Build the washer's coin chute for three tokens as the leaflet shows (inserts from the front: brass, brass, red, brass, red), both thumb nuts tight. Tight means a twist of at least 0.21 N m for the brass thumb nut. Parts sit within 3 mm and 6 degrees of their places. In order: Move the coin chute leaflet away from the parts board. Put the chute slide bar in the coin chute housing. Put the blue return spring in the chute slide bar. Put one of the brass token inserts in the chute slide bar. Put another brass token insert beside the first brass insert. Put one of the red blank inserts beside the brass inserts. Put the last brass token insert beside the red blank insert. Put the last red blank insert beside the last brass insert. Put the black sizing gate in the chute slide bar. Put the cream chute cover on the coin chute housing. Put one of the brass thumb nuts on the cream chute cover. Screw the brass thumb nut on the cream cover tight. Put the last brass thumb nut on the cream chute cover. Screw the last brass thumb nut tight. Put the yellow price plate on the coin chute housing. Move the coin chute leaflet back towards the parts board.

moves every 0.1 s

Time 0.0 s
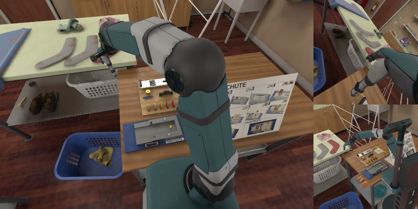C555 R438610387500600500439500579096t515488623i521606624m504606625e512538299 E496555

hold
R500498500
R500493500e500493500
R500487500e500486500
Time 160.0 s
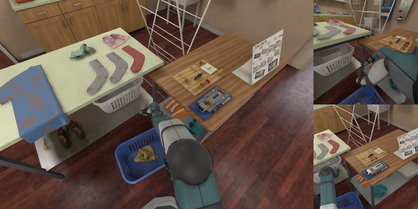C555 R482682369447581526544500590030t515516624i515578625m506543574e513578269 E585555

B503500502
B507500504
B512500506
B515500507
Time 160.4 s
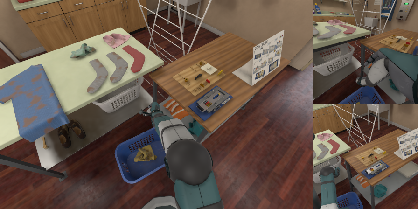C555 R482682369447581526544500590030t515516624i515578625m506543574e513578269 E585555

B519500509
B523500511
B527500513
B530500515
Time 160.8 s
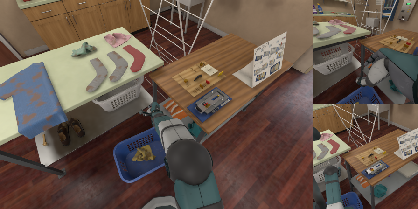C555 R482682369447581526544500590030t515516624i515578625m506543574e513578269 E585555

B534501517
B537501519
B541501519
B544501519
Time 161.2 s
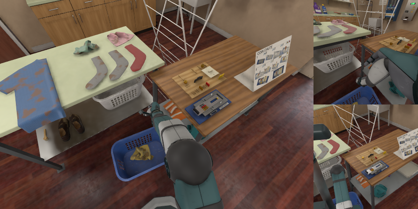C555 R482682369447581526544500590030t515516624i515578625m506543574e513578269 E585555

B547501522
B550501524
R499500500 B554501526
B557501527
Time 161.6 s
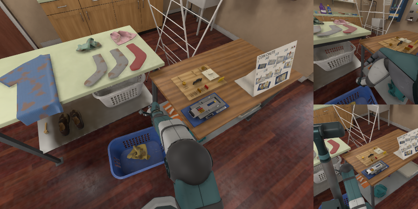C555 R482682370447581526544500590030t515516624i515578625m506543574e513578269 E585555

R500500500500500500500 B559502529
B561502531
B563502530
B566502530
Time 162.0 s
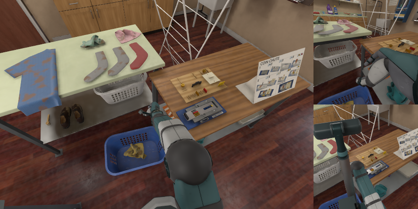C555 R482682370447581526544500590030t515516624i515578625m506543574e513578269 E585555

B569502532
B570502534
B572502535
B574503536
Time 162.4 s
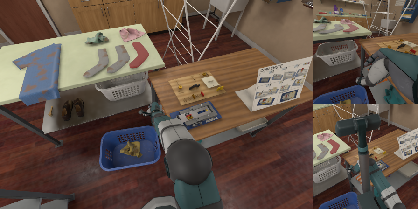C555 R482682370447581526544500590030t515516624i515578625m506543574e513578269 E585555

B575503536
B576503536
B577503536
B578503537
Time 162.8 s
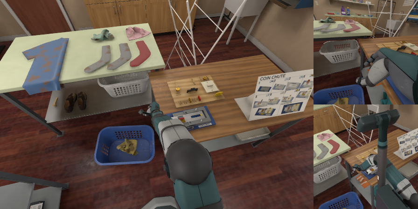C555 R482682370447581526544500590030t515516624i515578625m506543574e513578269 E585555

B579503537
B579503537
B579503538
R499500499 B580503538
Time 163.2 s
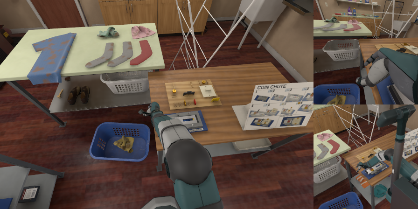C555 R482682370447581526544500590030t515516624i515578625m506543574e513578269 E585555

B580503538
B579503537
B579503538
B578503537
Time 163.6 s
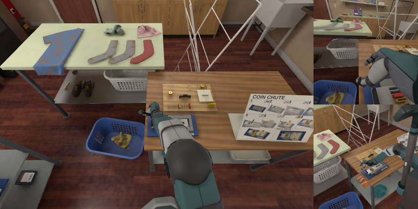C555 R482682369447581526544500590030t515516624i515578625m506543574e513578269 E585555

B577503536
B576503536
B575503535
B574503535
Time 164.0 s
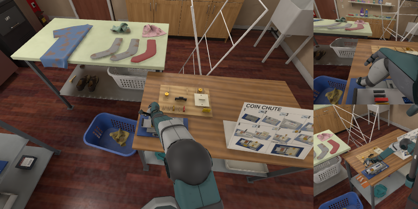C555 R482682369447581526544500590030t515516624i515578625m506543574e513578269 E585555

B572502533
B570502532
B567502532
B565502532
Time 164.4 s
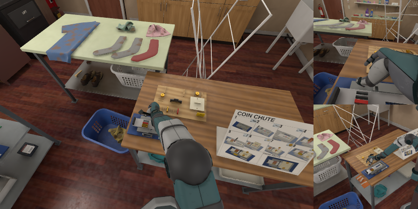C555 R482682369446581526544500590030t515516624i515578625m506543574e513578269 E585555

B564502530
B562502529
B559502528
B555502526
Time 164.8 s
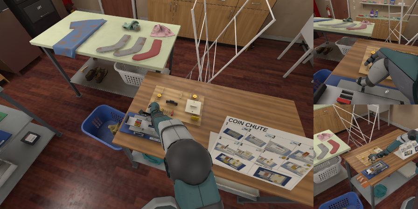C555 R482682369446581526544500590030t515516624i515578625m506543574e513578269 E585555

B552502524
R500499500 B550501522
B547501520
B544501519
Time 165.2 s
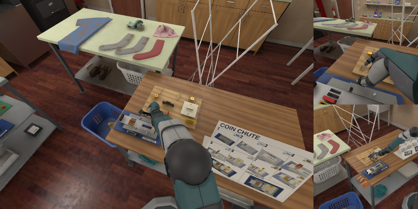C555 R482682369447581526544500590030t515516624i515578625m506543574e513578269 E585555

R499500500 B541501518
R501500500 B537501516
R501500500 B533501514
B529501512
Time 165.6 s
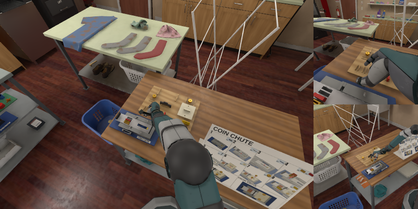C555 R482682369447581526544500590030t515516624i515578625m506543574e513578269 E585555

B526500510
B523500508
B519500507
B514500507
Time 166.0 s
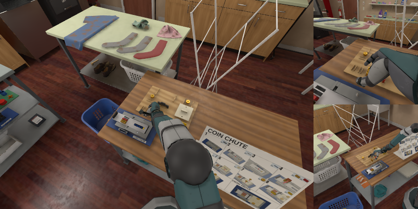C555 R482682369447581526544500590030t515516624i515578625m506543574e513578269 E585555

B510500506
B507500505
hold
hold
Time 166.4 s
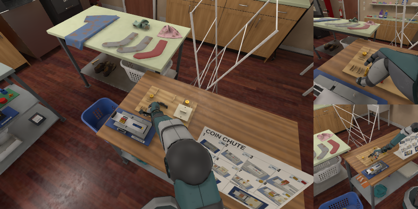C555 R482682369447581526544500590030t515516624i515578625m506543574e513578269 E585555

hold
R505508509500501499500 B500500500
R511516519
R513523523499502499500
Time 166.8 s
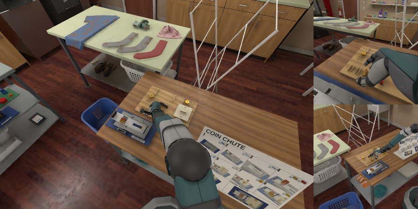C555 R484685373448581526544500590030t515516624i515578625m506543574e514582272 E585555

R511525520499501499500
R508523512500501499500
R505518504
R502510500
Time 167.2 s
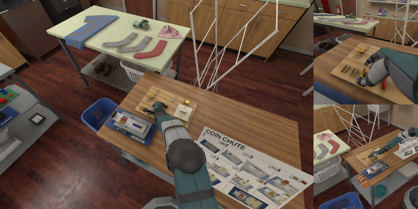C555 R487695379449582526546501589030t515516624i515578625m506543574e515593275 E585555

hold
hold
hold
Rt500505500i500495500
R500500500
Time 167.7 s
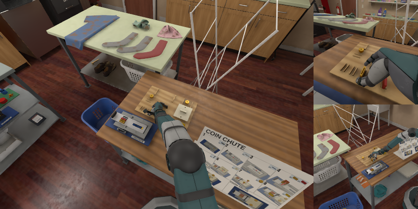C555 R487696379449582526546500589029t515516624i515577625m506543574e515594275 E585555

Rt500505500i500495500
Rt500504500i500495500
Rt500504500i500495500
Ri500495500
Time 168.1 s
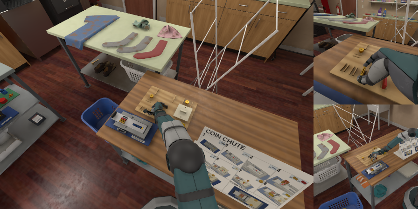C555 R487696379449582526546500589021t516522624i516571626m506543574e515594275 E585555

Rt499500500i500499500
Rt500504499i500494499m500500499
Rt501511498i501488497m501500497
Rt501516497i501484496
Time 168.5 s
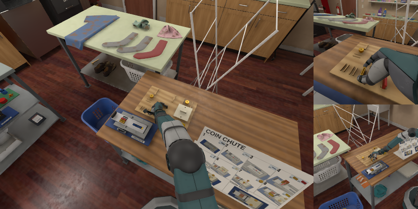C555 R487696379449582526546500589018t515523624i516569625m506543572e515594275 E585555

Rm500500497
Rt501516496i502484496m500500497
Rm500500497
Rm500500497
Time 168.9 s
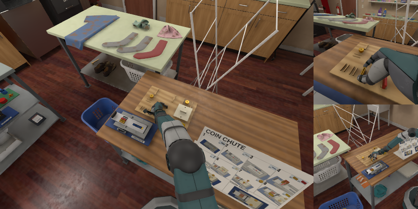C555 R487696379449582526546500589018t515524624i515569625m507544569e515594275 E585555

Rm500500497
hold
Rm500500497
hold
R500496500
R500489500m500501498
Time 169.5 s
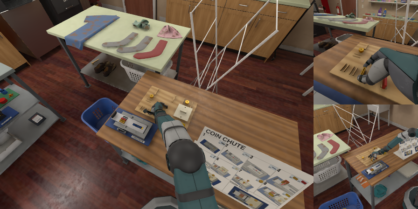C555 R487695379449582526546500589018t515524624i515569625m506544564e515593275 E585555

R500480500
R500472499
R506469501500501500500
R517467504500502500500
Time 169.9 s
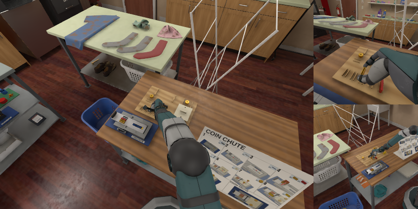C555 R488685379449582527546500589018t515524624i515569625m506545563e516586273 E585555

R529475508500504500500
R539487511500506500500
R540497511499506500500
R533500509500505500500
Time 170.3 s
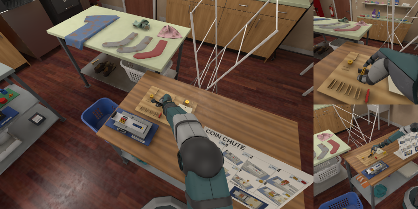C555 R502678383451582530553500585018t515524624i515569625m506545563e522582272 E585555

R521500505500503500500
R511499502
hold
R501500500
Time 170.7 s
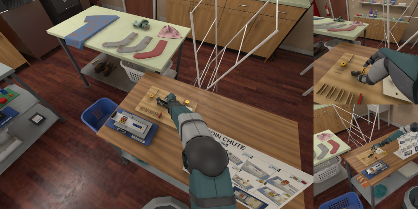C555 R508678384452582531555500583018t515524624i515569625m506545563e524583273 E585555

hold
hold
B497500498
B492500496
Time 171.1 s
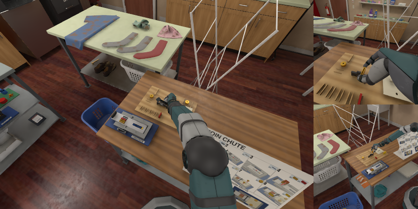C555 R508679384452582531555500584018t515524624i515569625m506545563e524583273 E585555

B488500494
B484500493
B480500490
B476500488
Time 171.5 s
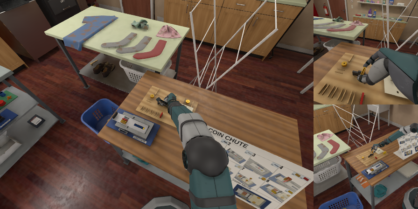C555 R508679384452582531555500584018t515524624i515569625m506545563e524583273 E585555

B472500486
B468500485
B465501482
B462501480
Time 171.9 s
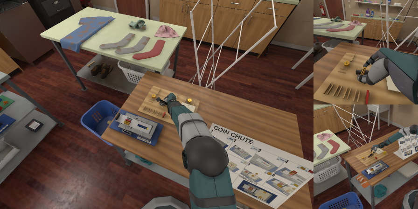C555 R508679384452582531555500584018t515524624i515569625m506545563e524583273 E585555

R502499500 B457501479
B453501479
B451501476
B448501474
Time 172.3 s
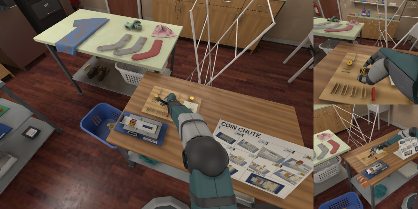C555 R508678384452582531555500583018t515524624i515569625m506545563e524583273 E585555

B445501472
R500500499500500500500 B442502471
B439502469
B436502469
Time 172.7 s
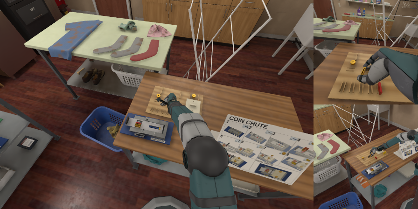C555 R508679384452582531555500583018t515524624i515569625m506545563e524583273 E585555

B434502468
B431502466
B430502465
B428502464
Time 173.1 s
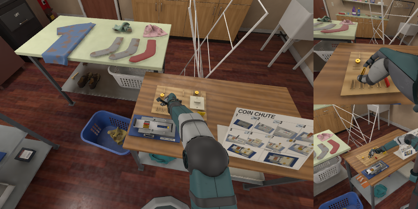C555 R508679384452582531555500583018t515524624i515569625m506545563e524583273 E585555

B426503463
B425503462
B423503462
B423503463
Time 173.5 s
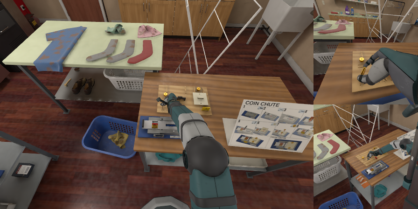C555 R508679384452582531555500583018t515524624i515569625m506545563e524583273 E585555

B422503461
B422503461
B421503461
B420503461
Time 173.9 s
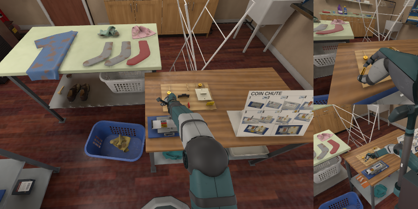C555 R508679384452582531555500583018t515524624i515569625m506545563e524583273 E585555

B420503461
B421503461
B422503461
B422503462
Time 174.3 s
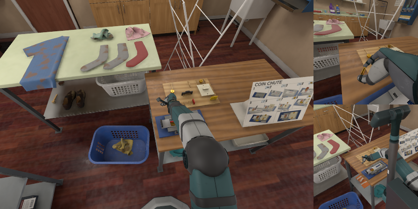C555 R508679384452582531555500583018t515524624i515569625m506545563e524583273 E585555

B423503462
B424503463
B425503463
B427503464
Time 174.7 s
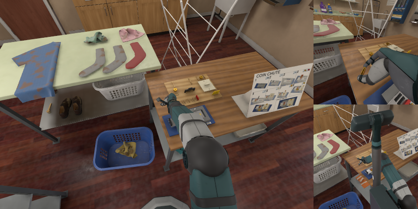C555 R508679384452582531555500583018t515524624i515569625m506545563e524583273 E585555

B429503465
B431503467
B432502468
B435502469
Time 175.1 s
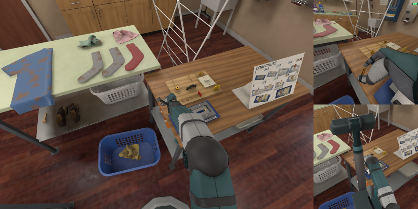C555 R508679384452582531555500583018t515524624i515569625m506545563e524583273 E585555

B438502470
B440502470
B443502473
B446502474
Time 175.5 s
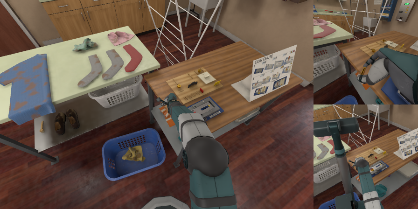C555 R508679384452582531555500583018t515524624i515569625m506545563e525583273 E585555

B448501476
B452501479
R499499500 B455501480
B459501480
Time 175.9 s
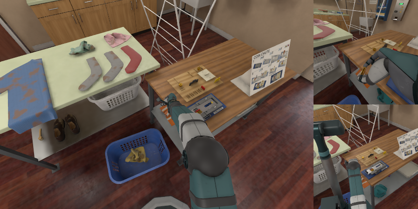C555 R508679384452582531555500583018t515524624i515569625m506545563e525583273 E585555

B462501482
R499500500 B466501485
B470500487
B474500489
